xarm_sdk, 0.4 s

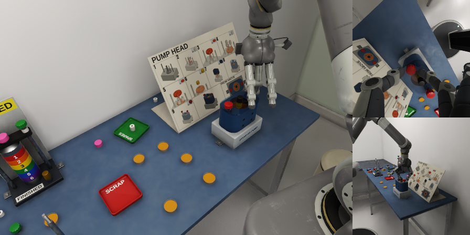R 559 -139 185, -4 2 -100, -93 36 4, 32, tips 0 -29 175, 30 124 157, 0 27 178, -30 124 157. Base. Camera -13 329 703, 70 -23 -68, -37 -92 -7
arm.set_servo_cartesian([558.5, -139.4, 185.2, 177.7, 0.0, -111.3])
arm.set_gripper_position(181)
arm.move_thumb(0.0, -28.7, 175.5)
arm.move_index(30.3, 124.5, 157.0)
arm.move_middle(0.0, 27.1, 178.2)
arm.move_ring(-30.3, 124.4, 157.0)
base.move(0.0, 0.0, 0.0)

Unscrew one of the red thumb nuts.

arm.set_servo_cartesian([558.3, -139.9, 171.4, 177.8, -0.1, -111.3])
arm.set_gripper_position(99)
arm.move_thumb(0.0, -21.9, 175.0)
arm.move_index(30.3, 124.8, 157.4)
arm.move_middle(0.0, 16.7, 176.7)
arm.move_ring(-30.3, 124.8, 157.5)
base.move(-0.2, 0.0, 0.0)
